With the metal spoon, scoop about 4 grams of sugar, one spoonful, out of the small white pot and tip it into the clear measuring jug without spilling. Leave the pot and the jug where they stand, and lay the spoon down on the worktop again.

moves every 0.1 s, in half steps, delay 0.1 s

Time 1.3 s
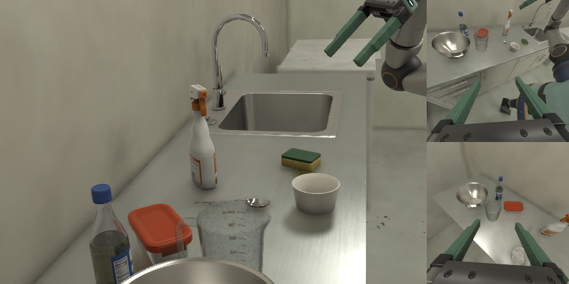C521 R551550476429565475465498594080e598572529 L607564374454560565566474570080e668578295

hold
R495506507500502500500
R485518515500504500495
R472534527500506500500
R462546540500510500500e491564491
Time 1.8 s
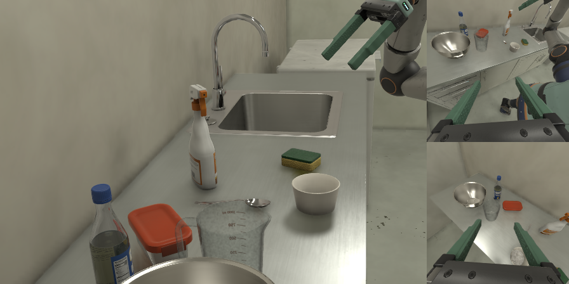C521 R549553478428565476467498594075e597574528 L607564374454560565566474570080e668578295

R453558553500516500490e503572494
R444572564500522500500e520576498
R437582570500526502485e536576502
R435584575500528502500e545566506
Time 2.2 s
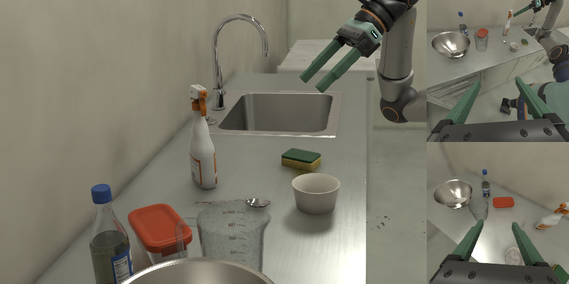C521 R538567490426565485479499598061e597590526 L607564374454560565566474570080e668578295

R435584575500530502480e542556502
R435584573498532502500
R436586568498532502479
R434590569500532500500
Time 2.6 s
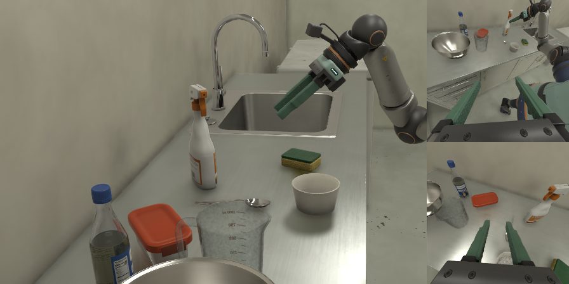C521 R524586506424565502502499600032e606603527 L607564374454560565566474570080e668578295

R436590568500532500482
R438592566498530502500
R440594562498528502493
R439598558500528502500
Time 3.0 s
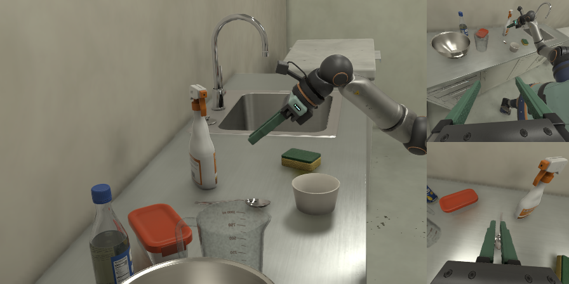C521 R511606522426565519525500597006e610609525 L607564374454560565566474570080e668578295

R443598554500526502500
R446598547498522502500
R452594541498518502500
R461582530500512502500
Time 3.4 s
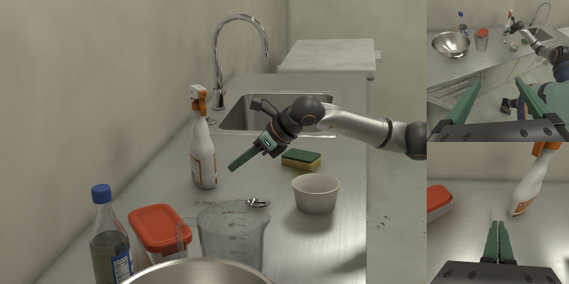C521 R500627533431565532542499591003e609611523 L607564374454560565566474570080e668578295

R470568519
R479552510
R486534505498500502500
R494516501
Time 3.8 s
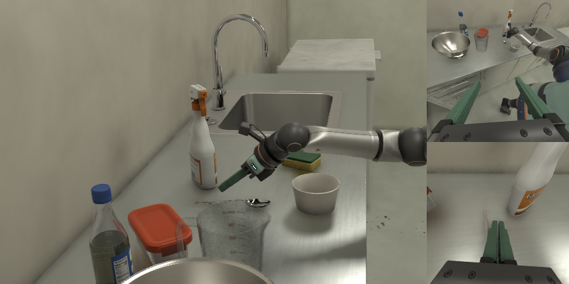C521 R494641538432564535545499589003e606614520 L607564374454560565566474570080e668578295

hold
hold
R500500500
R498502500
R498506500
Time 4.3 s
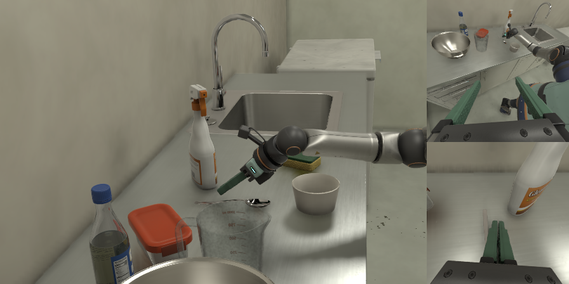C521 R494642537431564534545500589003e605614519 L607564374454560565566474570080e668578295

R500510500
R500512500
R500512500
R500510500
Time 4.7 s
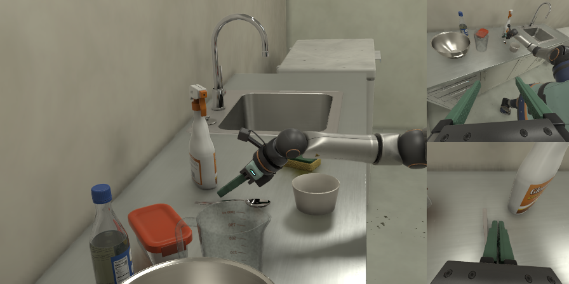C521 R494644538432564534545500589003e605615519 L607564374454560565566474570080e668578295

R500510500
R500512500
R500512500
R500514500
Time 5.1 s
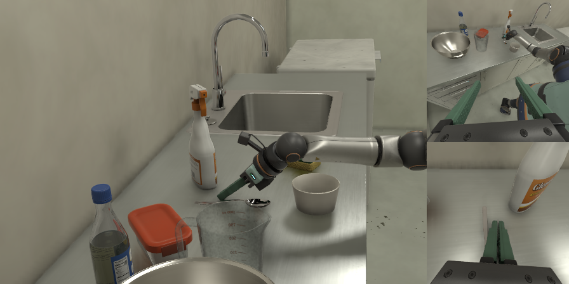C521 R493646538431564534545500589003e606616518 L607564374454560565566474570080e668578295

R500500500
hold
hold
hold
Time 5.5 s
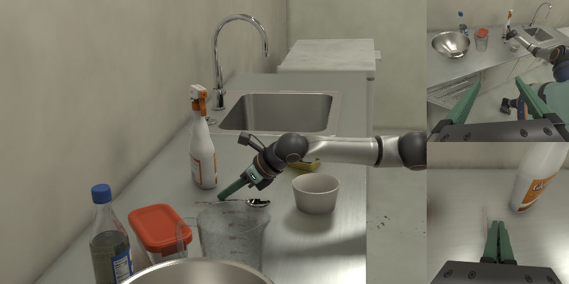C521 R493646537431564534545500589003e606616518 L607564374454560565566474570080e668578295

hold
hold
R493498487500504500500e490490501
R485496469500508500500e478482500
R483498447500512500500e467480495
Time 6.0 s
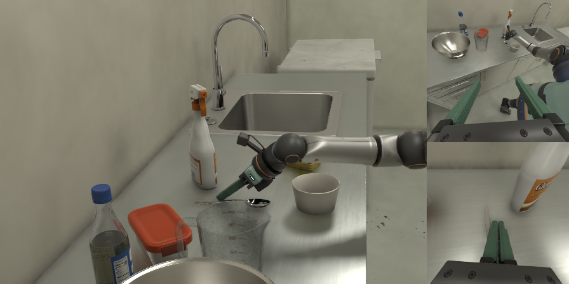C521 R492646535432564536547500588003e605615519 L607564374454560565566474570080e668578295

R485502429500516498500e460488482
R494500420500518500500e458478486
R508500417498518500500e461466494
R527500423498520500500e470466499
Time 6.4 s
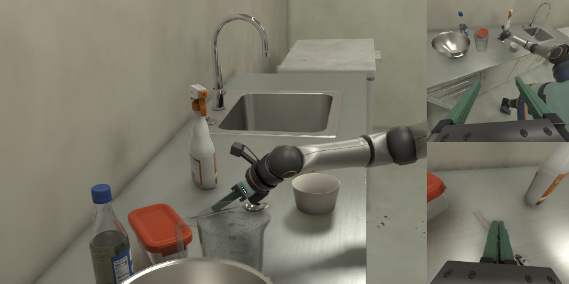C521 R490646521437564544557500582003e597611516 L607564374454560565566474570080e668578295

R541502428500520500500e476474496
R552502439500518498500e484482498
R563502446500518498500e490486499
R574502459498520500500e497484506
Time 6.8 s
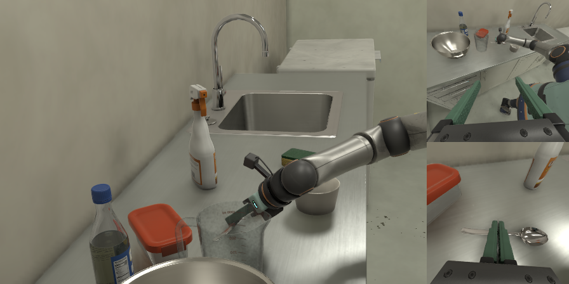C521 R500646506444564553568500573003e592605516 L607564374454560565566474570080e668578295

R580502474498520500500e499476512
R586504492500520498500e502464520
R583504504500518498500e504460522
R565502512500516498500e508470519
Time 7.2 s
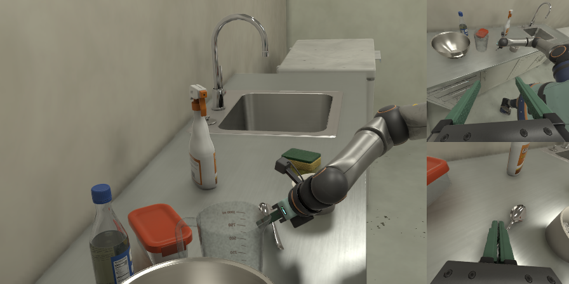C521 R517646501452564560578500562003e591599518 L607564374454560565566474570080e668578295

R546502514500512498500e507480513
R523502508
R506502503
hold
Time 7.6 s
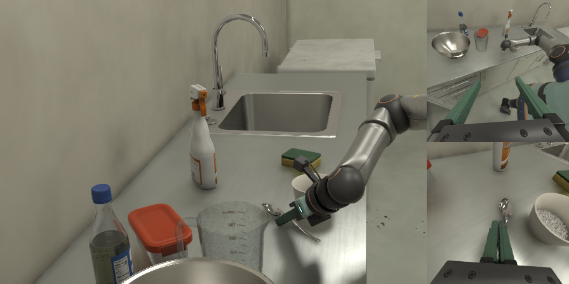C521 R526646503456564563582500557003e593594522 L607564374454560565566474570080e668578295

hold
R502486498
R509474493500500500537
R523470486502502502500
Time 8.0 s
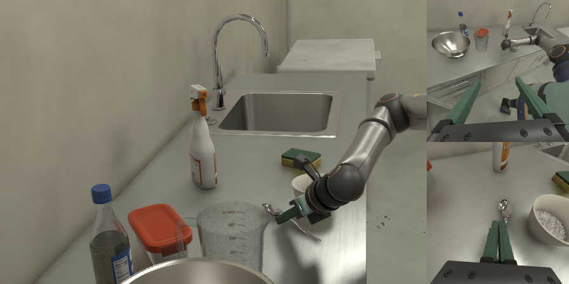C521 R526644503456564563582500557003e593593522 L607564374454560565566474570080e668578295

R536474478504504504500
R534490481
R525506486e496500496
R515508492502502500500e494498497
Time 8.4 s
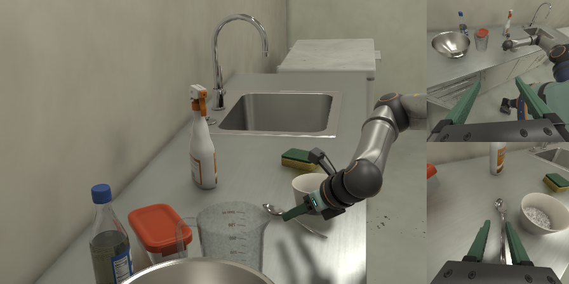C521 R533640499456562565583500556039e593593522 L607564374454560565566474570080e668578295

hold
R500502500500500500500
hold
R500500500
R500500500500500500491
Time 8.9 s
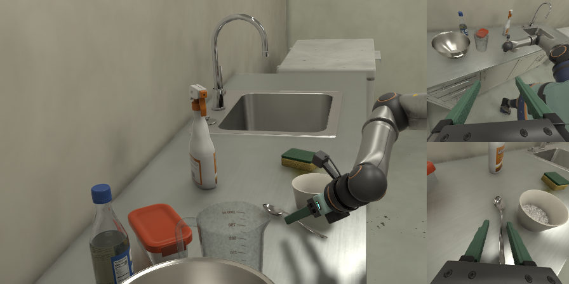C521 R534641498457562566583500555040e592593521 L607564374454560565566474570080e668578295

R502504500500496500500
R504508502500492500500
R504508502500492500500
R504508502500492500500
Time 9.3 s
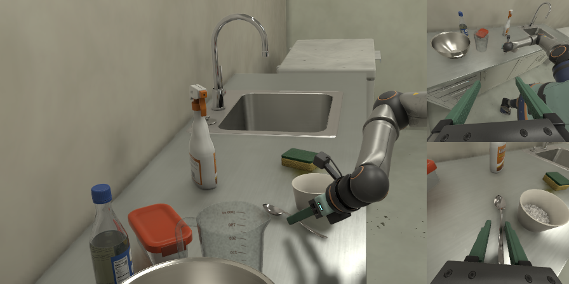C521 R534642498455562565582500557031e592592522 L607564374454560565566474570080e668578295

R506510501500492500500
R506510501500492500493
R504510500500494500500
R502510500
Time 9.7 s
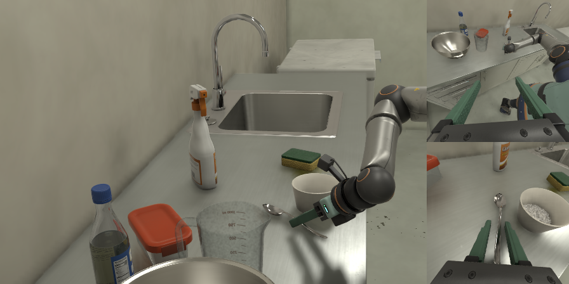C521 R535644499451561562578500562031e594589524 L607564374454560565566474570080e668578295

R500510500
R500512500
R500512500
R500500500
